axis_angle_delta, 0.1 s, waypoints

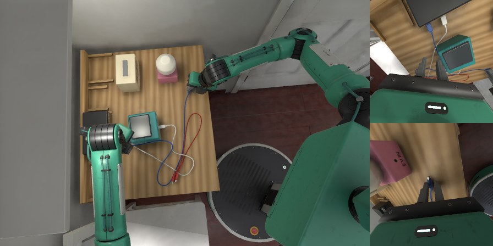R 573 -193 21, 38 17 -91, -83 -37 -41, 15. L 646 155 158, 0 0 -100, 2 -100 0, 25. Base. Camera 415 134 977, 11 -19 -98, -87 -50 0

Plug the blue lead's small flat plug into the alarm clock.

right position: 0.0 0.0 -0.1; rotation: 0.10 0.96 0.28 0.1
left position: 0.0 0.0 0.0; rotation: 0.68 -0.35 0.64 0.3
base: 0.0 0.0 -0.1
